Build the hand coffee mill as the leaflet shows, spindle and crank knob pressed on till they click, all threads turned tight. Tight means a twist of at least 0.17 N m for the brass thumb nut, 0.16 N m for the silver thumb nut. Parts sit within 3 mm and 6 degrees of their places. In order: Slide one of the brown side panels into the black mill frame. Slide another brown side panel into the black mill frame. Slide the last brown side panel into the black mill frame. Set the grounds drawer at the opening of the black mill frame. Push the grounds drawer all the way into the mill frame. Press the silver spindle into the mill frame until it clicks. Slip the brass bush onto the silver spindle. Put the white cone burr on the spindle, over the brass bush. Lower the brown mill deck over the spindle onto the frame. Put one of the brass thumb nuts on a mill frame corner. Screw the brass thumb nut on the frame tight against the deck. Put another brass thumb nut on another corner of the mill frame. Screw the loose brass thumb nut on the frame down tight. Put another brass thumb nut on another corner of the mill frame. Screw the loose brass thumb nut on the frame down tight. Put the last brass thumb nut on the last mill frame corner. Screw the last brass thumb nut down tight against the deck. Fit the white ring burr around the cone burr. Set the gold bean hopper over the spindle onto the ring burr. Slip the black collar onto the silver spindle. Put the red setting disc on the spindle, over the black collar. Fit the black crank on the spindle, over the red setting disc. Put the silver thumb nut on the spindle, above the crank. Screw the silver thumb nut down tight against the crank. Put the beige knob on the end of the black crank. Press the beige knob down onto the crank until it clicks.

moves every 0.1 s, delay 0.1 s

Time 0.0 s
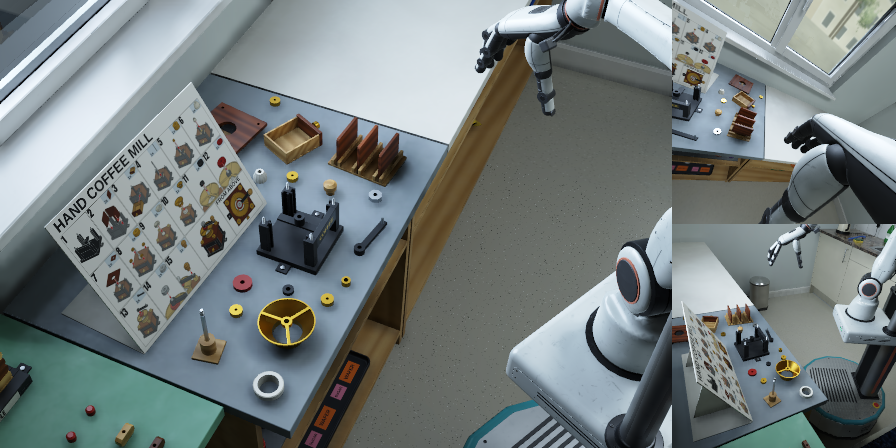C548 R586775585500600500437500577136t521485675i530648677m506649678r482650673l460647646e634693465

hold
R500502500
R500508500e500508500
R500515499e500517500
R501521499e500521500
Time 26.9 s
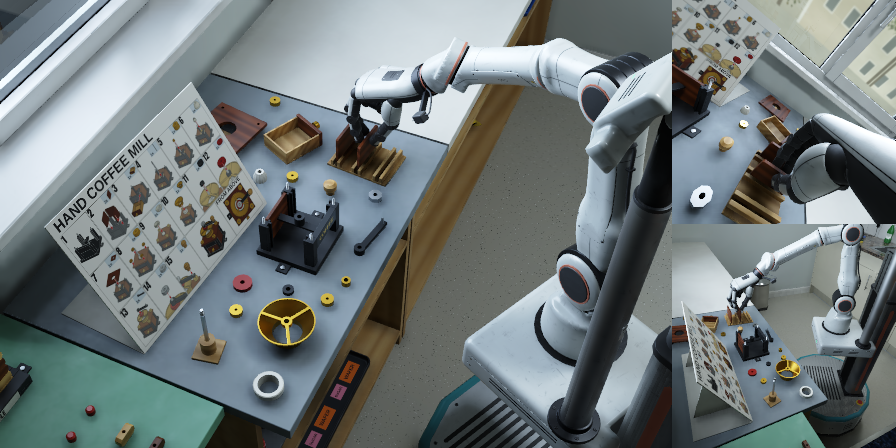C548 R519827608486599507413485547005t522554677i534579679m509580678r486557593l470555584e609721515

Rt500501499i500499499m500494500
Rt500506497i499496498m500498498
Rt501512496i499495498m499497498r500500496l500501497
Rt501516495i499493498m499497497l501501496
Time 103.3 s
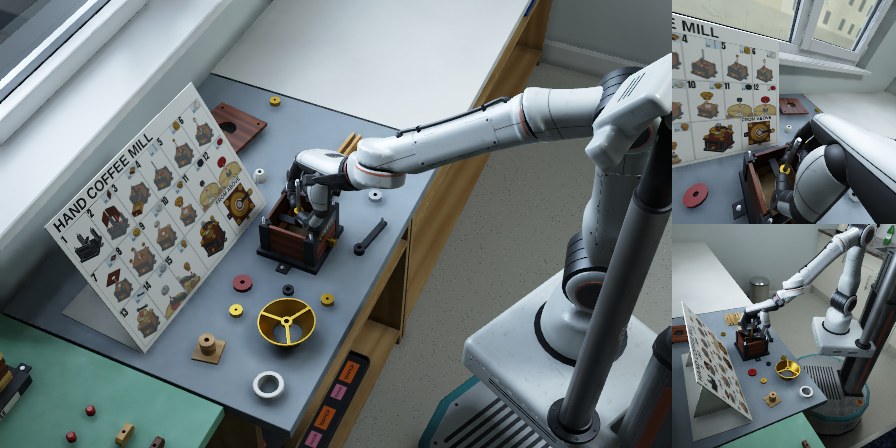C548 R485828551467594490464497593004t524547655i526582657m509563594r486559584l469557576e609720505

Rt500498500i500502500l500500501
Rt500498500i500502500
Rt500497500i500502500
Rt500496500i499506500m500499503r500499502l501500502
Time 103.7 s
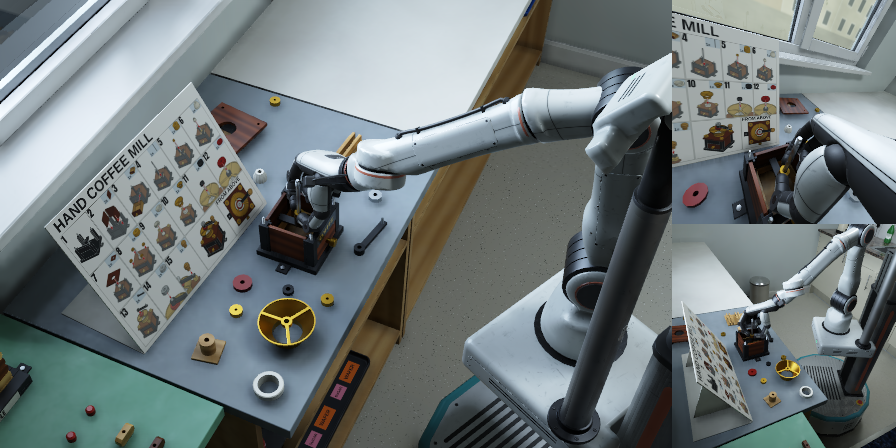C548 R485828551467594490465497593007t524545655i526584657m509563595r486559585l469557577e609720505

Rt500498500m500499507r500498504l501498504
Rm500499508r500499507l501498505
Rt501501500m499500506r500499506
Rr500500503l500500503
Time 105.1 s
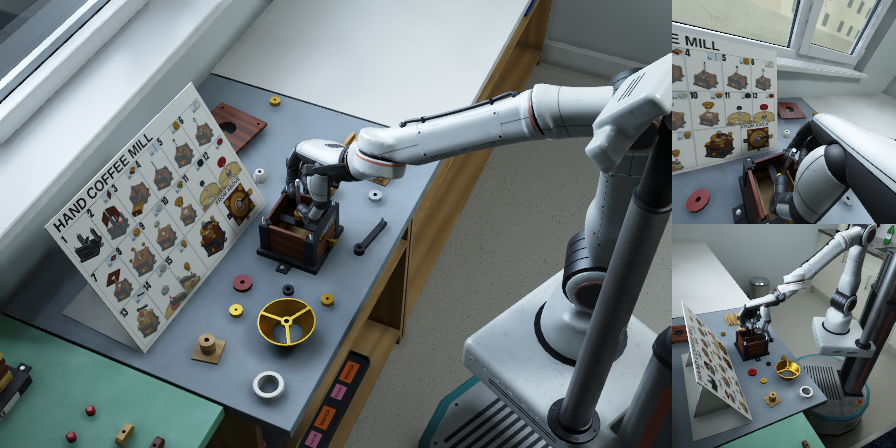C548 R485816551467594491465497594011t524544655i525590657m509562605r486557594l470555584e615720503

R500457501
R496460508500498498500
R492466518501497496500t500497500i499502499
R486477530502495494500t500493500i499506499
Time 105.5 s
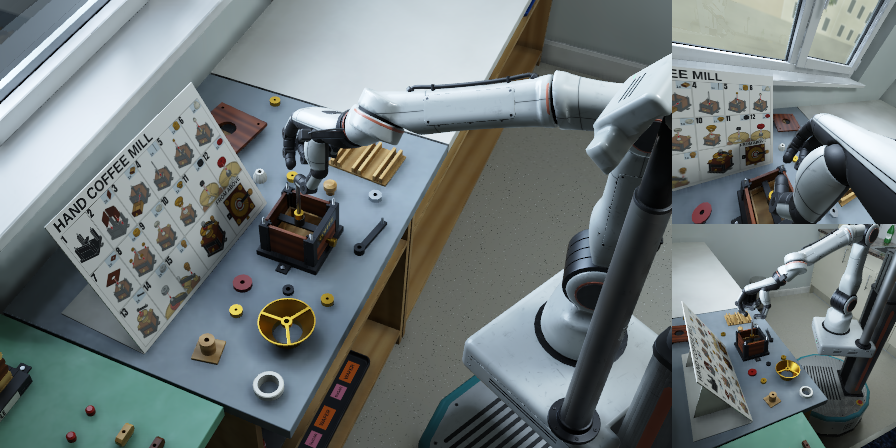C548 R483799555470595491462497593012t524543655i525591657m509562605r486557594l470555584e616719503

R481489539504494492500
R480508540504494492500
R482523538504494493500
R484533535505494494500
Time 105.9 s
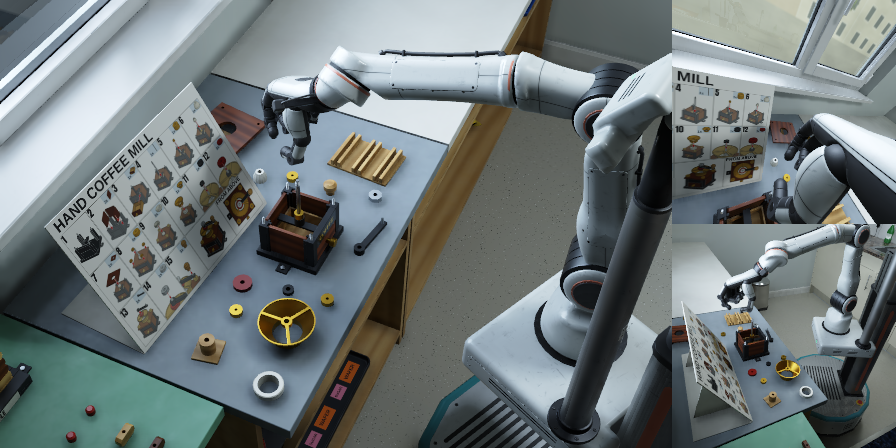C548 R474802571483598493453498588021t524537655i524596656m509562605r486557594l470555584e599721510

R484535533505495495500
R484536533505495495500
R484536533505495495500
R485536532505495495500
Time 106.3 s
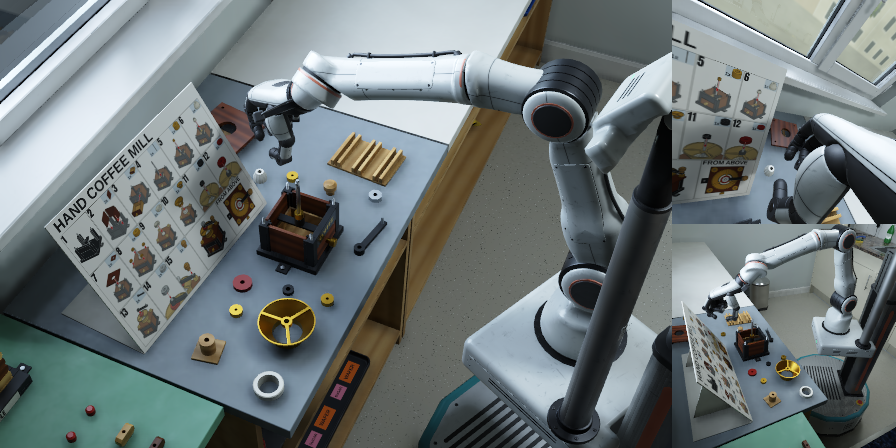C548 R467817586493600498446498584021t524537655i524596656m509562605r486557594l470555584e584727519

R487533529505496496500
R492525519504497498500
R496517510
R499510503
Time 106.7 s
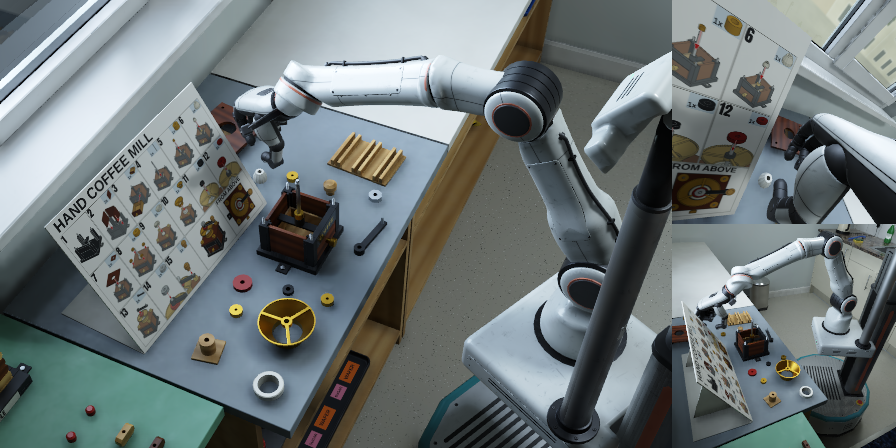C548 R463829595498600502441498581021t524537655i524596656m509562605r486557594l470555584e575733525

R501505501
R501502499501500500500
hold
hold
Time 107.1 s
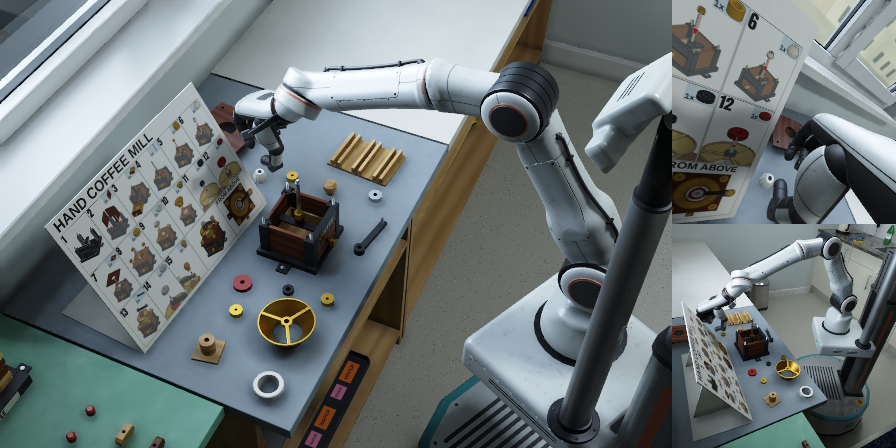C548 R463831595498600503441497581021t524537655i524596656m509562605r486557594l470555584e574733525

hold
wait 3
R501505500
R501512500
R501521500
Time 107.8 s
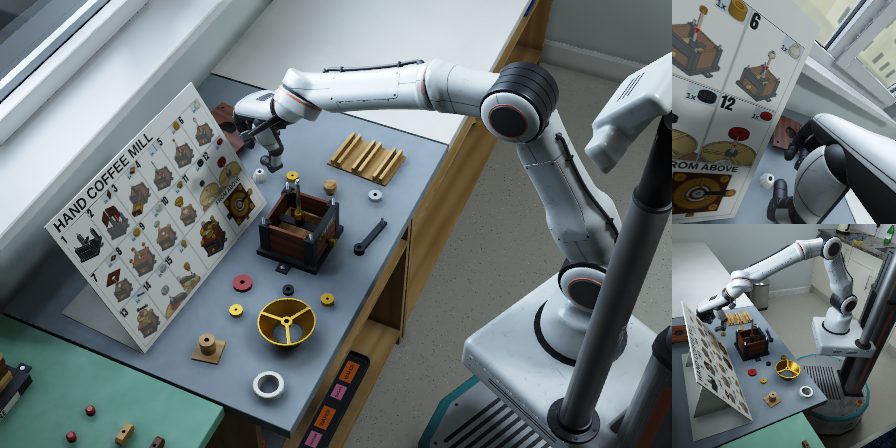C548 R463833595498600503441497581021t524537655i524596656m509562605r486557594l470555584e573734525

R500526500
R500525500
R501520499
R502513500
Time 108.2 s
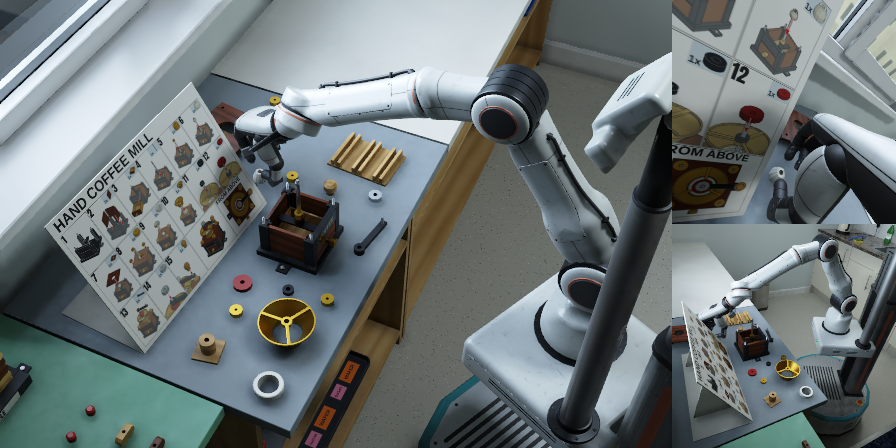C548 R462844595498600503441497581021t524537655i524596656m509562605r486557594l470555584e570736527

R501508500
R501503500
hold
hold
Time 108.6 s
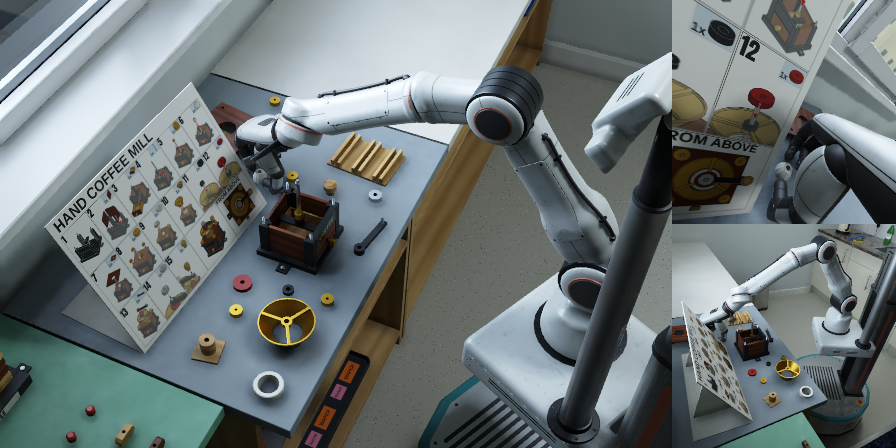C548 R462847595498600503442497581021t524537655i524596656m509562605r486557594l470555584e569737527

Rt500506500i500498500
R501499500t500508500i500495500
Rt500506500
Rt500502500i500495500
Ri500495500
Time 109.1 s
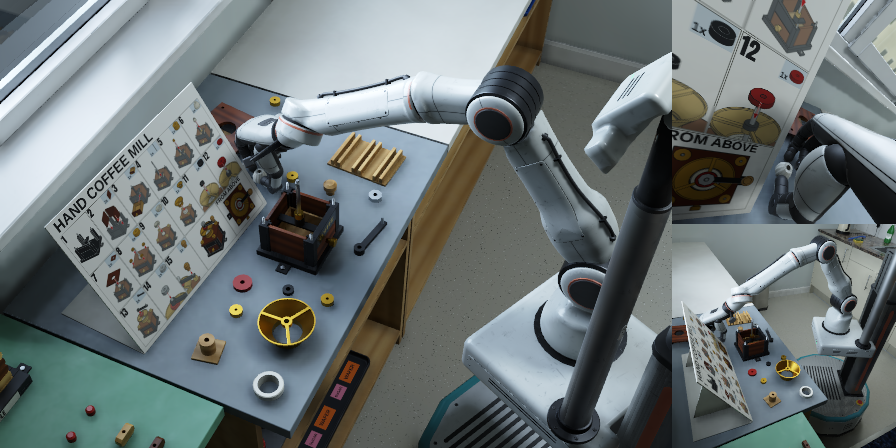C548 R462847595498600503441497581012t524544655i524592656m509562605r486557594l470555584e569737527

Ri500495500
Rt500502500i500495500
Rt500499499i500499499
Rt501502498i501497498m500500498r500500498l500500499
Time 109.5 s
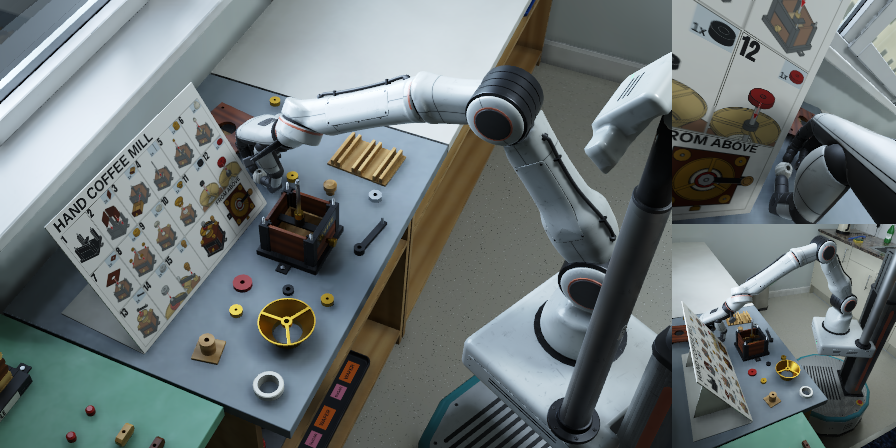C548 R462847595498600503441497581010t524544655i525588657m509561605r486557594l470555584e569737527

Rt501506497i501494497m500500495r500500496l501500496
Rt501507498r500500496
Rt500507498i501493498m500500495r500500496l501501496
Rm500500496r500500496l501501496
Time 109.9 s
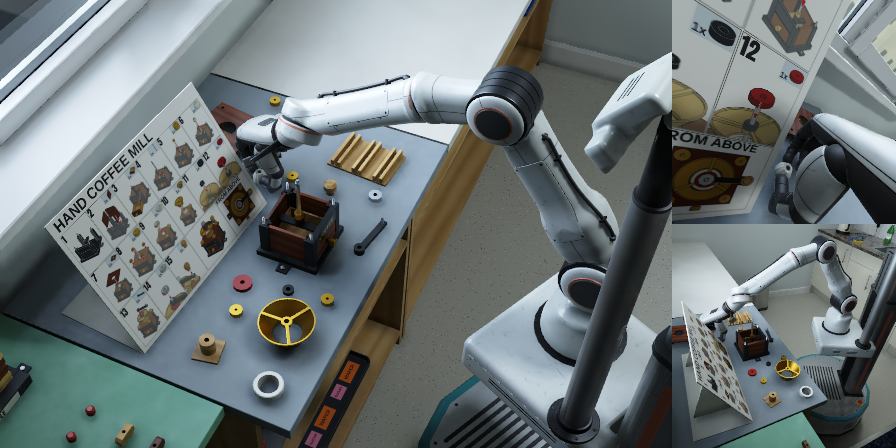C548 R462847595498600503441497581009t525544654i525587656m509562599r486557589l470556580e569737527

Rt500507498m500500496r499500496
Rm500500496r499501496l500501497
R501498499m500500496r500501496l500501497
R502493499m500500496r500501496l500501497
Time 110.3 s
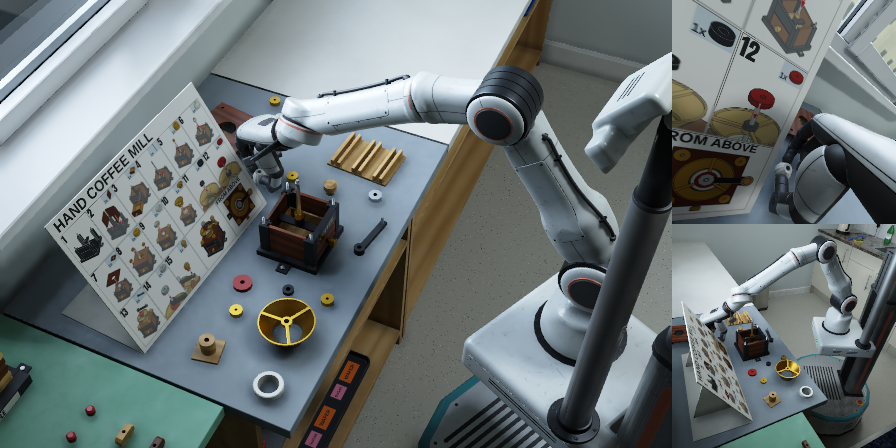C548 R462847595498600503442497581009t524544655i525587657m509562594r486558584l470557575e569737527

R503486498i501492496m500501496r500501497l500501497
R508476492500499500500
R514469485500498500500m500502498r499502498l500501499
R517462480500497500500
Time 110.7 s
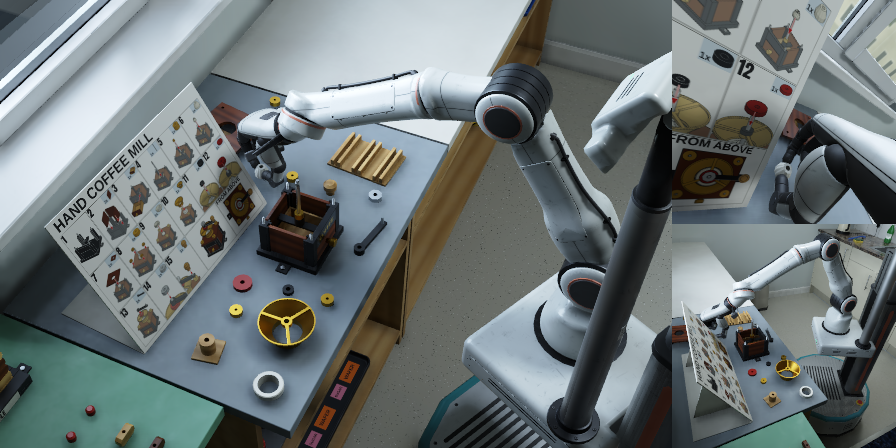C548 R465838592498600503440496580010t524544655i525587657m509563590r486559581l469559573e575732524

R519460478499497500500
R520457477499497500500t501508497r500502499
R520457478499497499500
R519457478499497499500
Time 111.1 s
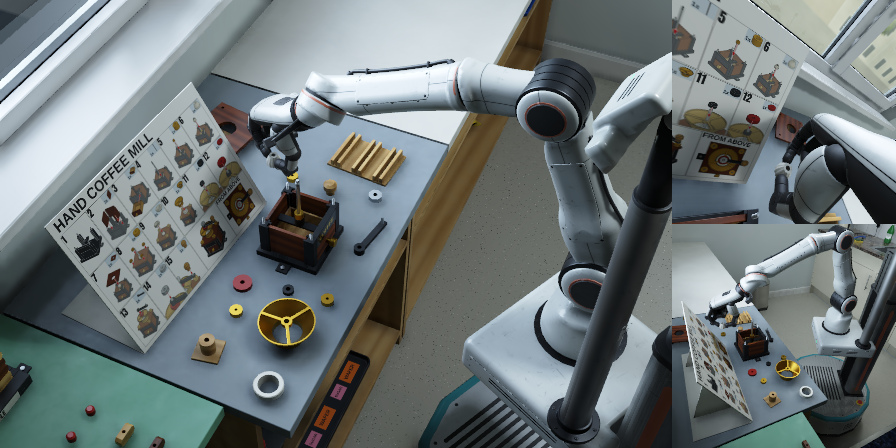C548 R473820582497600503437496577010t525544655i525587657m509564589r486561580l469559572e589725516

R519457477499497499500
R519457477499497499500
R519459476499496499500
R518463472499495499500
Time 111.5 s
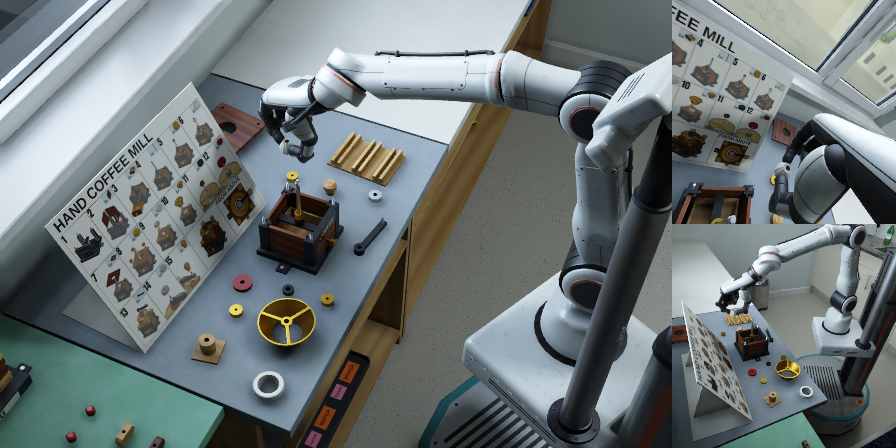C548 R481802572497600503433496574010t525544655i525587657m509564589r486561579l469559572e603721509

R515469467499494499500
R509481462499492499500
R504493461499491499500
R502500470499493499500
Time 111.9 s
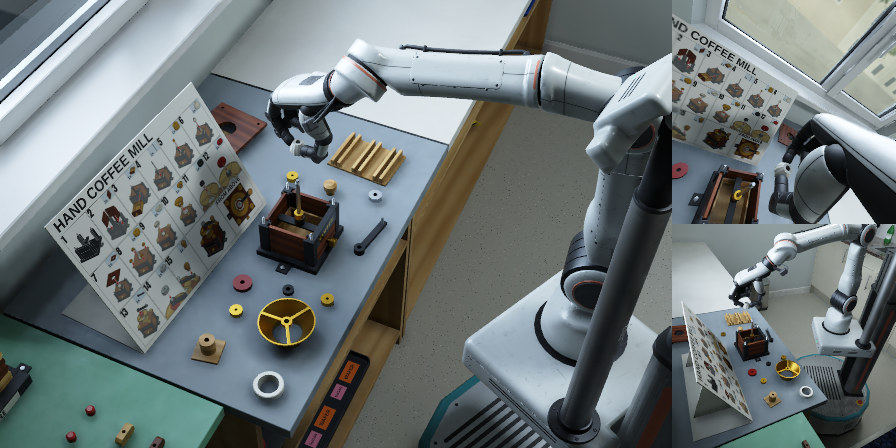C548 R486793556497600503425496566010t525544655i525587657m509564589r486561579l469559572e613720504

R502503481499496500500
R501504492499498500500
R501503498
R500501500
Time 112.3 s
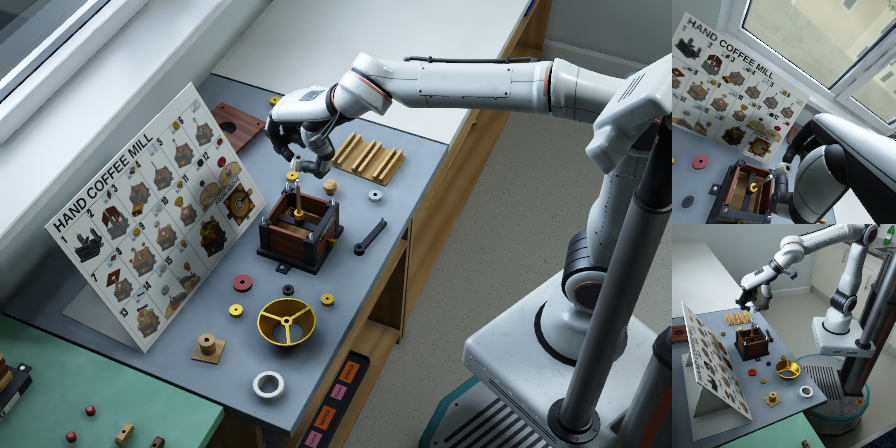C548 R486795551497600502423496563010t525544655i525587657m509564589r486561579l469559572e615719503

R501501500
R501500500
hold
hold
hold
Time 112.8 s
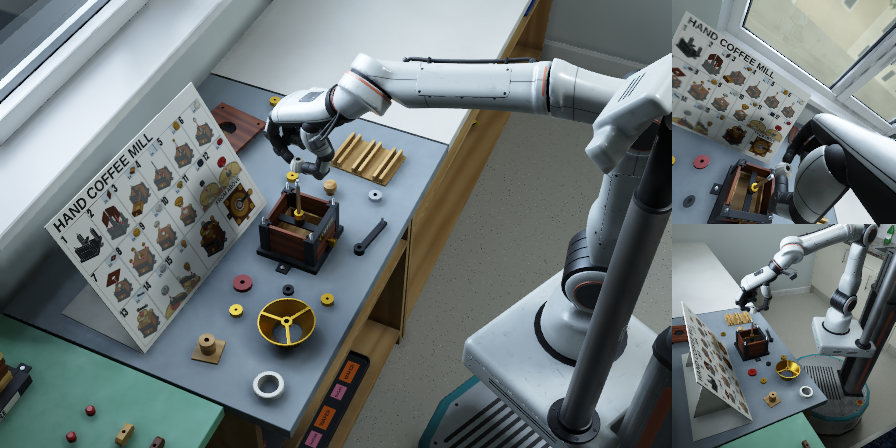C548 R486795551497600502423497563010t525544655i525587657m509564589r486561579l469559572e615719503

hold
R501505500
R500512499499500500500
R499515498
R500514499499500499500
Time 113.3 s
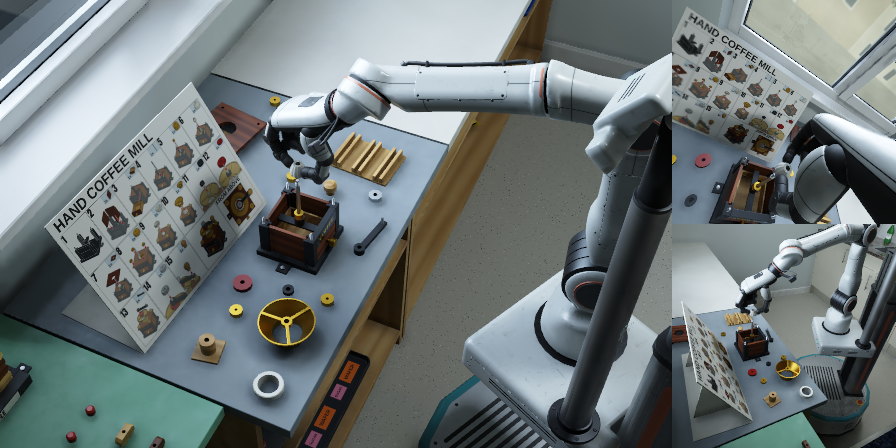C548 R485799551498600501423497563010t525544655i525587657m509564589r486561579l469559572e614720504

R501509500
R500503501
R501501501
R501502501
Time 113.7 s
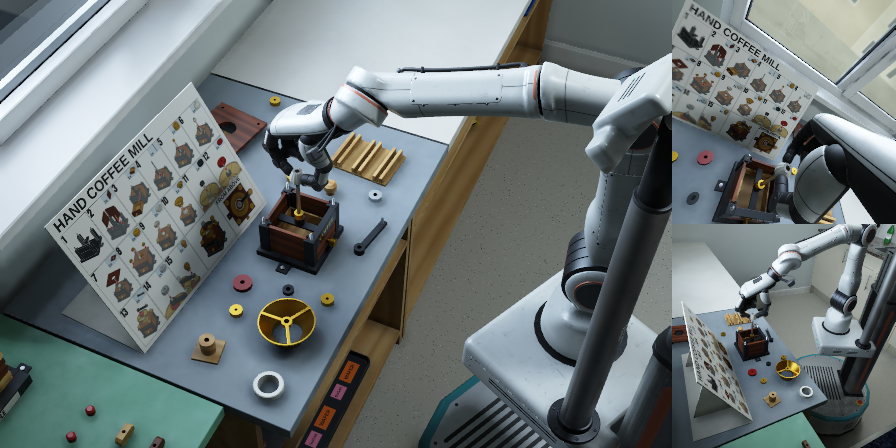C548 R485802551499600501423499563010t525544655i525587657m509564589r486561579l469559572e613720504

R501502502
R501502502
R501501500
R501500499
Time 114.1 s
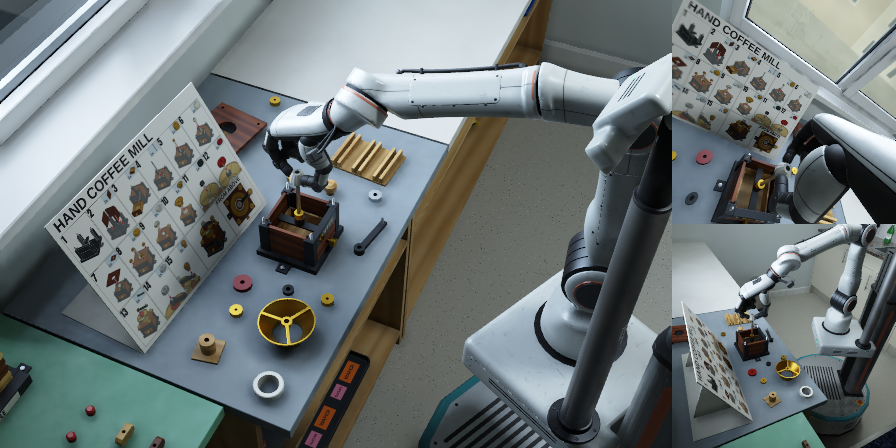C548 R485804551499600500423499563010t525544655i525587657m509564589r486561579l469559572e612720504

hold
hold
hold
R501505500
R501512500
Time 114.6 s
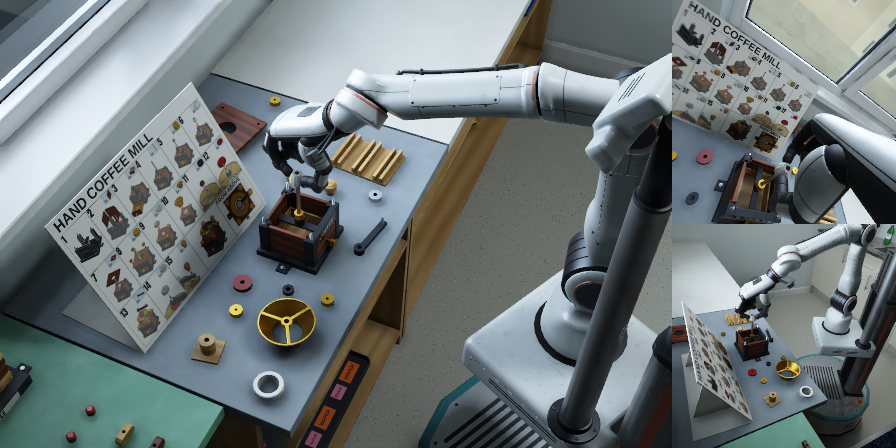C548 R485804551498600501423498563010t525544655i525587657m509564589r486561579l469559572e612720504

R501520500
R501523500
R502527500
R501525500
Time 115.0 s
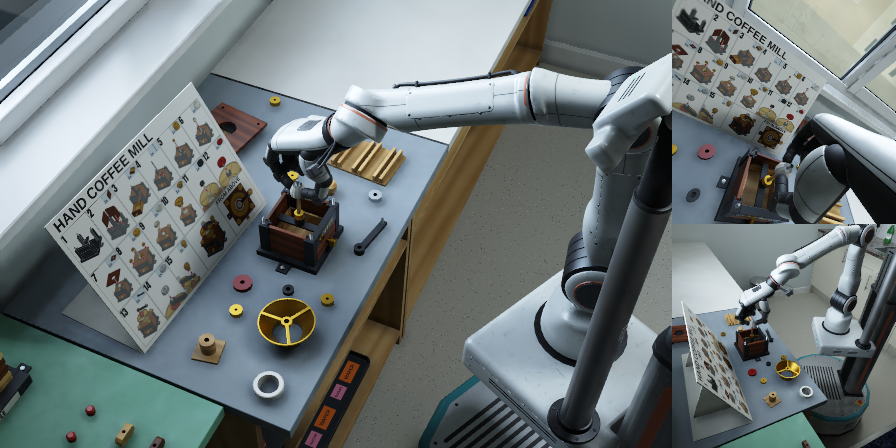C548 R485815551499600500423499563010t525544655i525587657m509564589r486561579l469559572e609720505

R501523500
R501520500
R501514500
R501508500t500505498i501494497
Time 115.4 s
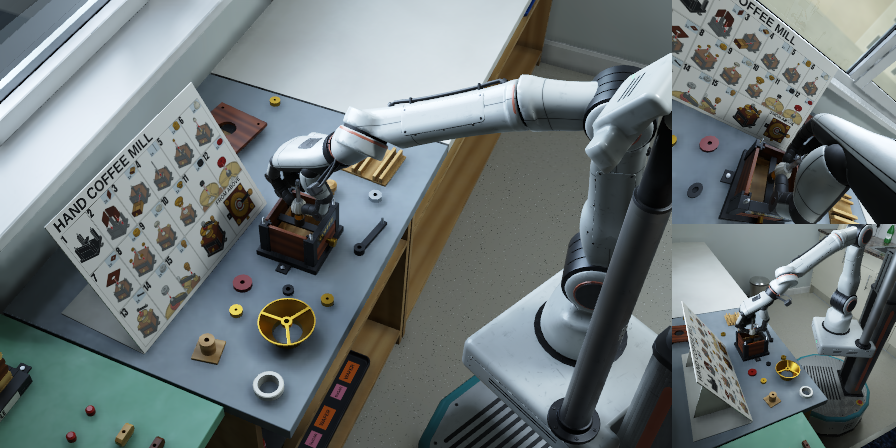C548 R485824551499600500423499563010t525544655i525587657m509564589r486561579l469559572e606720506

Rt500502499i500498499
R501501500t500499500i500501500
Rt500498500
Rt500498500i500502500
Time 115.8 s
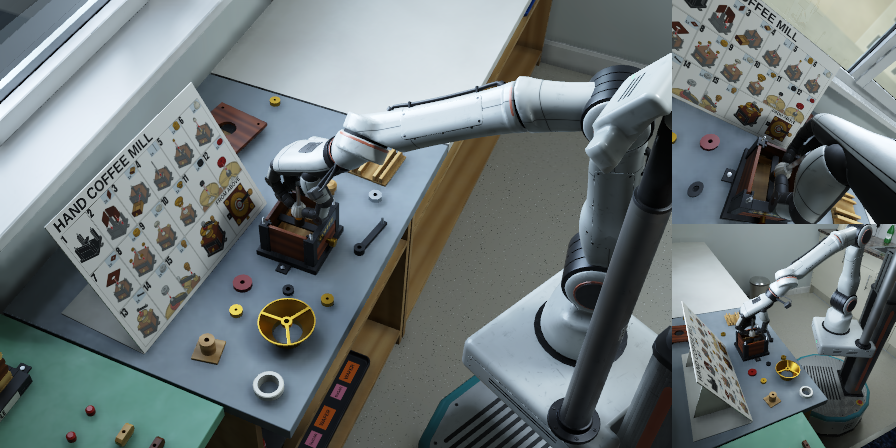C548 R485825551498600500423499563012t525543655i525588657m509564589r486561579l469559572e606720506

Rt500497500i500503500
Rt500495500i499506500m500499503r500499502l500499502
Ri499506500m500501506r500500505l501497504
Rt499497500m500498512r500498505l501497507
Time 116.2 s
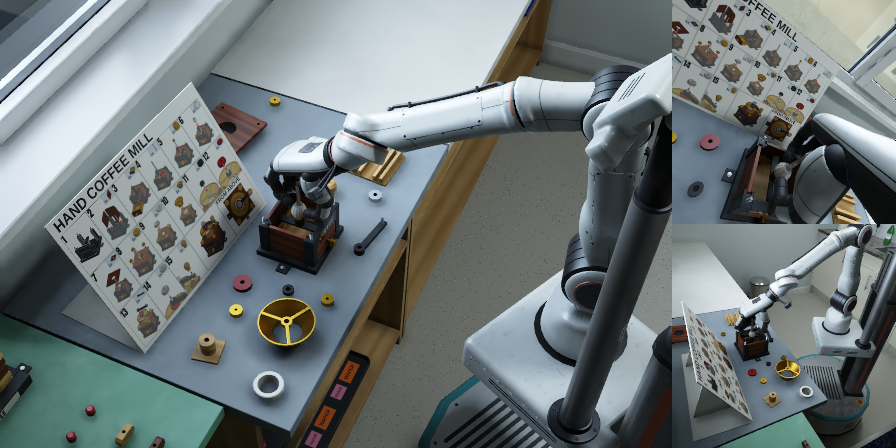C548 R485825551498600500423498563019t525539655i524594657m509564592r486560582l469557575e606720506

Rm500499509r500495506l501499505
Rm500498512r500497506l500500503
Rm500501510r500500503l501500502
Rm500500504r500500503l501500502
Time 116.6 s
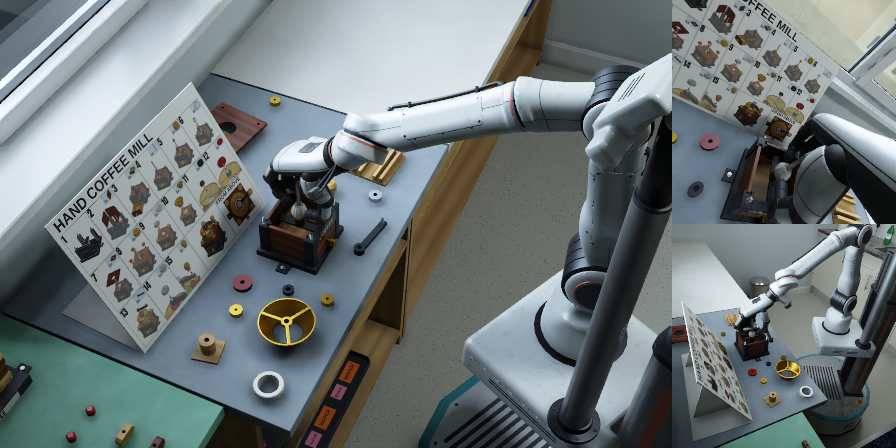C548 R485825551498600500423498563020t524537655i524596657m509562607r486557589l469556580e606720506

Rm500500498r500500503l501500502
Rr500500503l500500503
Rr500500503
Rl500500502
R501498500
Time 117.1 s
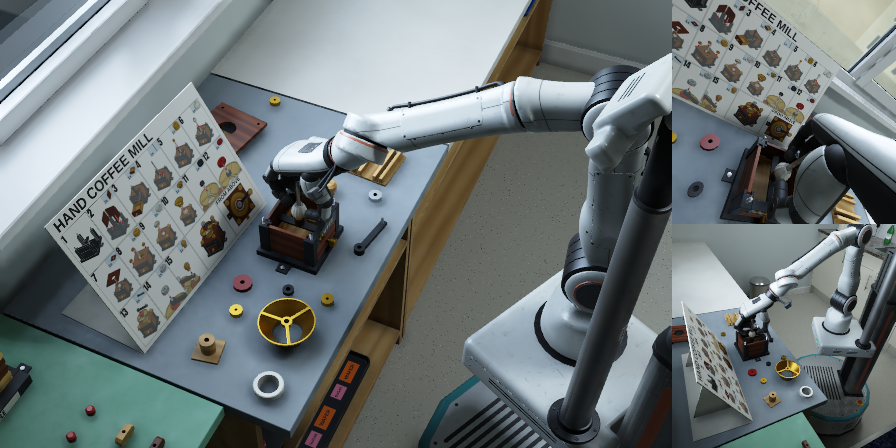C548 R485825551498600501423498563020t524537655i524596657m509562606r486557594l469556584e606720506

R501494500
R502488500
R502478500
R501468500
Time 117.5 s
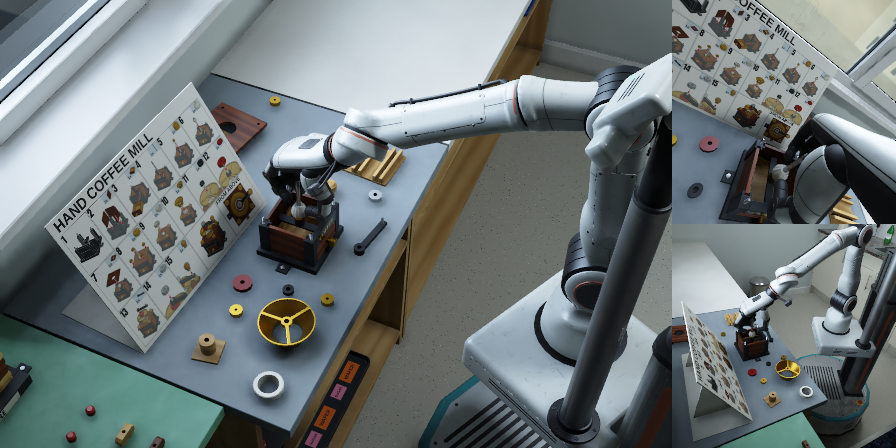C548 R485820551498600501423498563020t524537655i524596657m509562606r486557594l469556584e608720505

R501460500
R502458500
R501460500500500500500
R501466500
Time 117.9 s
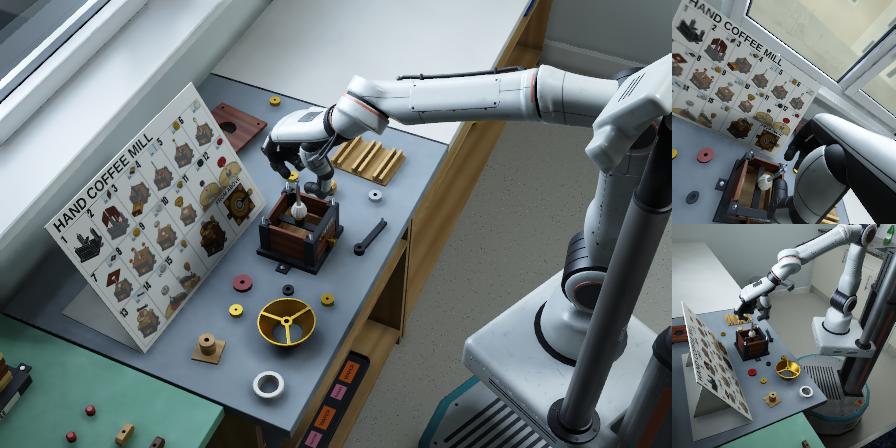C548 R485802551498600501423498563020t524537655i524596657m509562606r486557594l469556584e613720504

R501475500
R501484500
R501493500
hold
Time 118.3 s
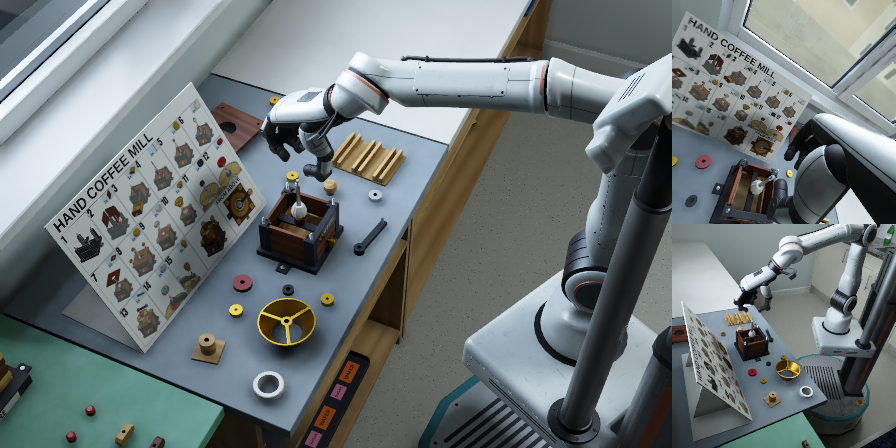C548 R485795551498600501423498563020t524537655i524596657m509562606r486557594l469556584e614720504

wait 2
R501499501t500499502i500502503m500500501
Rt501491511i499512513m499501512
Rt500474521i501532521m498520548
Rt501459518i507543515m498551565
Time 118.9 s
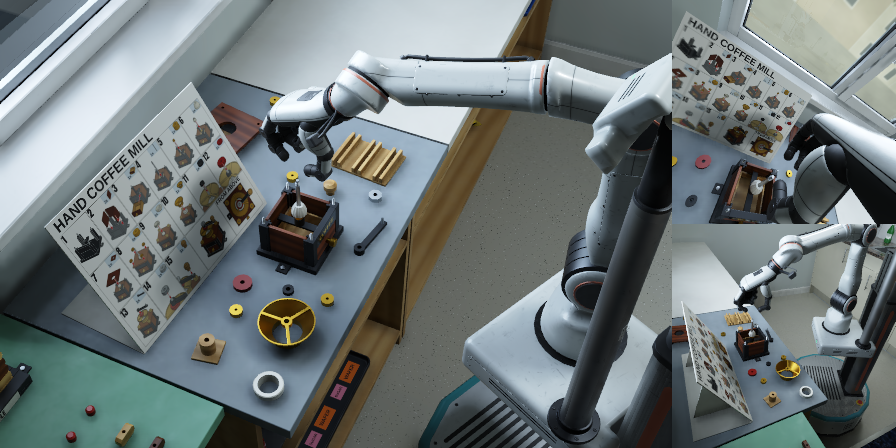C548 R485795551498600501423498563032t524531663i523606668m508562616r486557594l469556584e614720504

Rt499460507m499579551
Rt497476500i507513500m502556522
Ri505507499m502532502
Rt499497499i503504499m502514499
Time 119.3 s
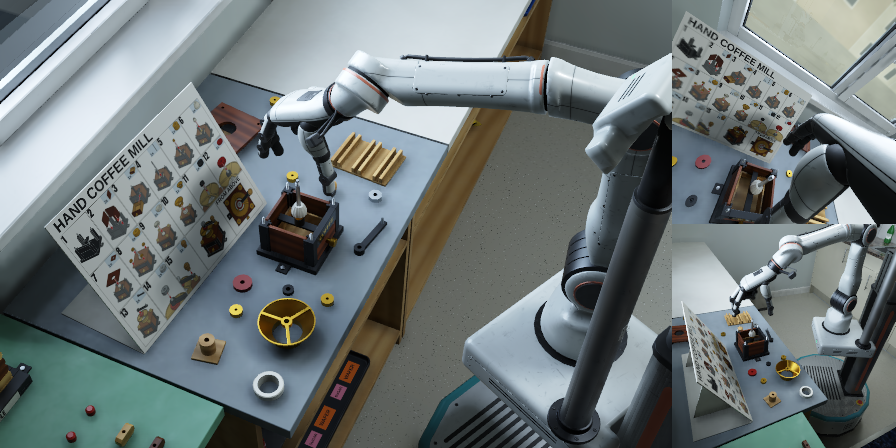C548 R485795551498600501423498563134t522486676i532645678m508638679r486557594l469556584e614720504

hold
hold
R498499506t500499500
R494499514500499500500
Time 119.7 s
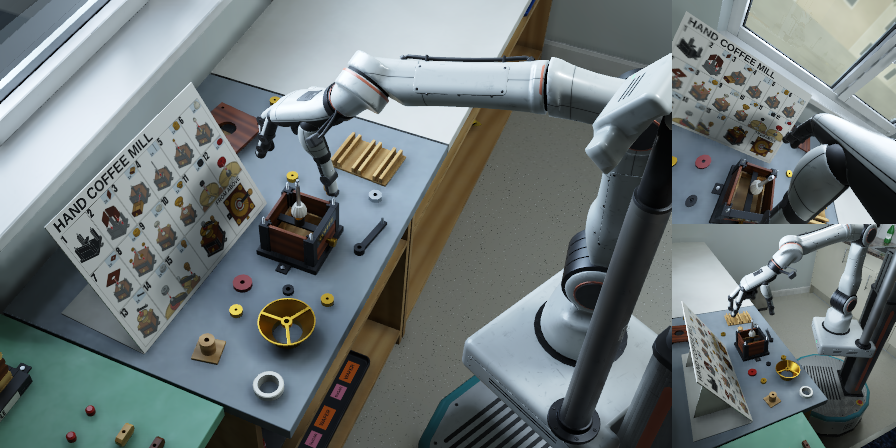C548 R485795551498600501423498563136t522484675i534647678m509649678r486557594l469556584e613720504

R487499526
R482499535500499500500
R479500541500498500500
R478500545
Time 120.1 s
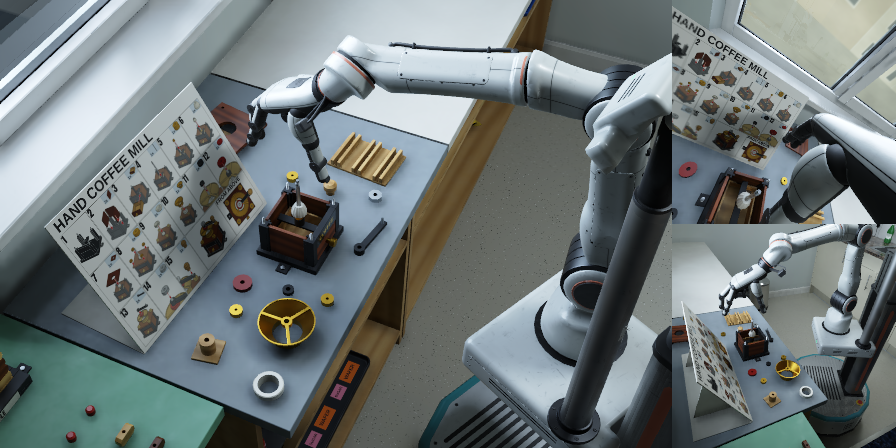C548 R478795563499600500421499562136t522484675i534647678m509649678r486557594l469556584e602721509

R477500546500499501500
R476502546501498501500
R477506545501498501500
R478510544501499501500
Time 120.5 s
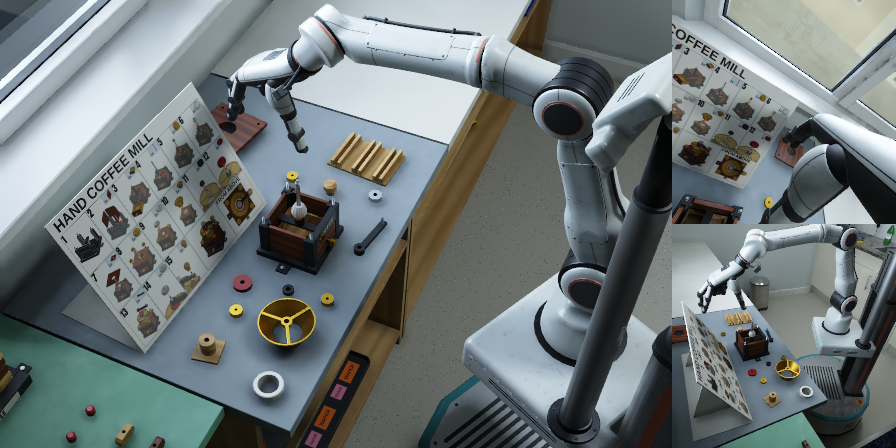C548 R467796583500600500419500559136t522484675i534647678m509649678r486557594l469556584e586727520

R478514543501499501500
R479518542501499501500
R480522540501499501500
R480523539501499502500
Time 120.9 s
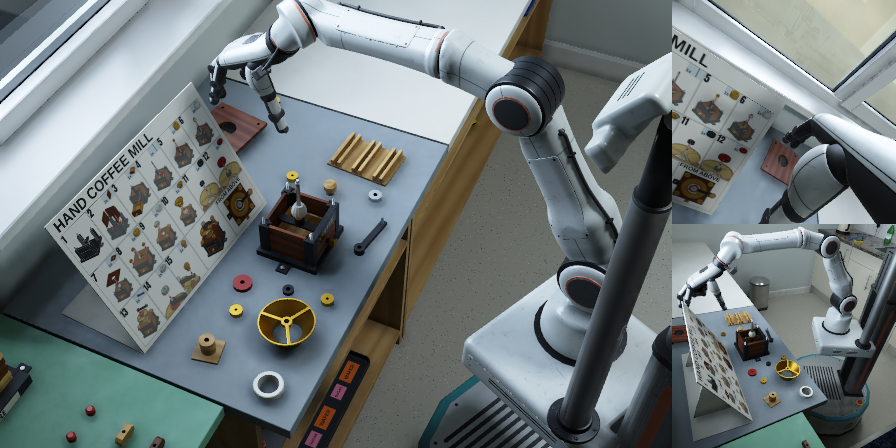C548 R457803602501600500418501558136t522484675i534647678m509649678r486557594l469556584e572738533

R479524539501498502500
R480524539
R482523535501499501500
R484520532501499501500
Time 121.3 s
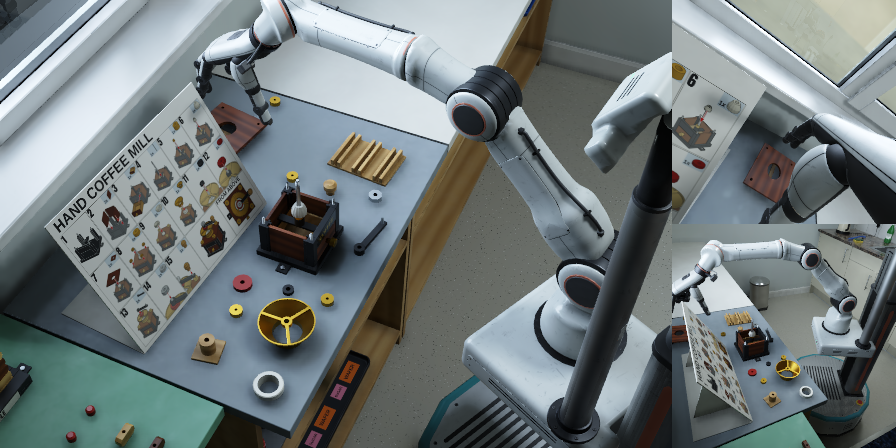C548 R447814619501600499417501555136t522484675i534647678m509649678r486557594l469556584e560755545

R488517523
R494514513
R497508506
R499504502
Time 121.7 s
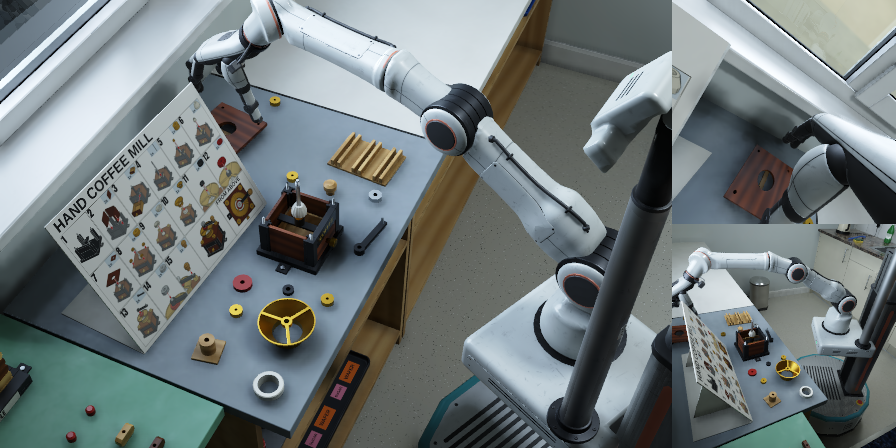C548 R443822627501600500416501555136t522484675i534647678m509649678r486557594l469556584e555766551

R501502500
hold
R501499500
hold
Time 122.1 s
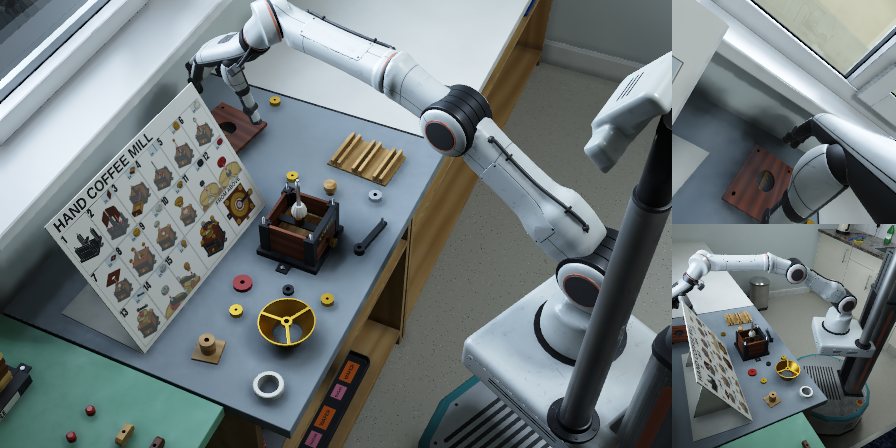C548 R442823628500600500416500555136t522484675i534647678m509649678r486557594l469556584e555766551

hold
hold
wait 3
R502498499
hold
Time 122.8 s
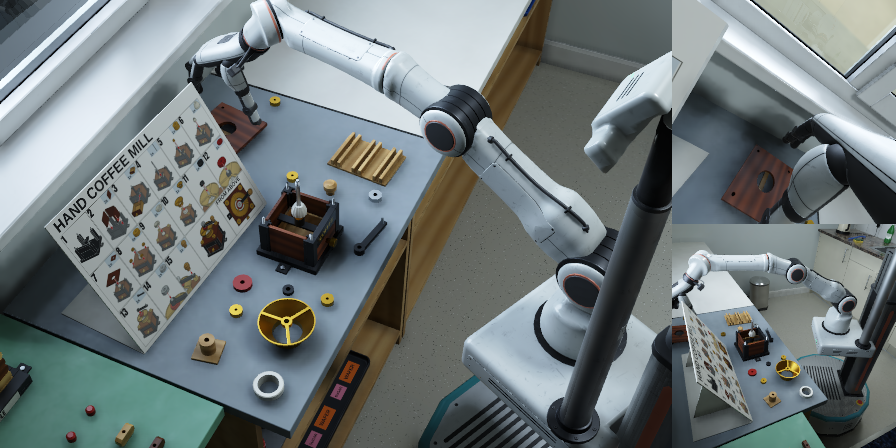C548 R442823628500600500416500555136t522484675i534647678m509649678r486557594l469556584e555766550

hold
hold
R501505500
R500512500
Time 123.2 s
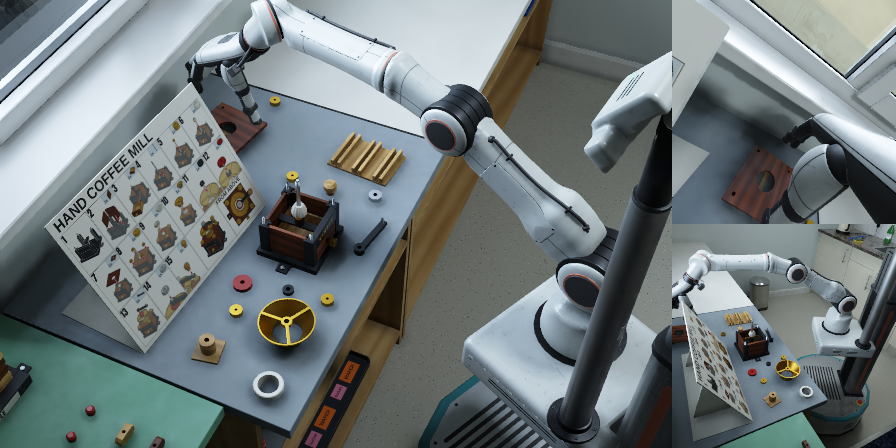C548 R442823628500600500416500555136t522484675i534647678m509649678r486557594l469556584e555765550

R500521500
R500526500
R501526500
R501520500
